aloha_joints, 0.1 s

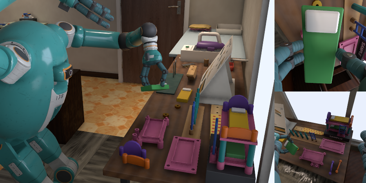R joints 65 114 18 130 -75 73 -36, 404 -237 484, 83 24 -50, 23 -97 -7, 126, tips 0 -75 146, 12 74 147, -12 74 147. L joints 87 52 -42 104 -98 84 39, 536 56 160, 17 -41 -89, 87 -37 34, 50, tips 0 33 145, 12 -34 146, -12 -34 146. Torso joints 410. Base. Camera 611 -1115 599, -12 92 -37, 99 13 -1
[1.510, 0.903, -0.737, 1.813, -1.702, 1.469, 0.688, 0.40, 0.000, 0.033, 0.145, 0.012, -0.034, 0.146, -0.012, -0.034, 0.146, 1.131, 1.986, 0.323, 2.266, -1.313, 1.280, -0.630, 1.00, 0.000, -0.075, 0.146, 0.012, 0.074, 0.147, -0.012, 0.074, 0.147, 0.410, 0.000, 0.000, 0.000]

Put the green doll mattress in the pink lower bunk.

[1.596, 0.750, -0.821, 1.685, -1.736, 1.520, 0.845, 0.27, 0.000, 0.008, 0.138, 0.012, -0.013, 0.141, -0.012, -0.013, 0.141, 1.133, 1.982, 0.323, 2.267, -1.315, 1.283, -0.630, 1.00, 0.000, -0.075, 0.146, 0.012, 0.074, 0.147, -0.012, 0.074, 0.147, 0.410, 0.000, 0.000, 0.000]
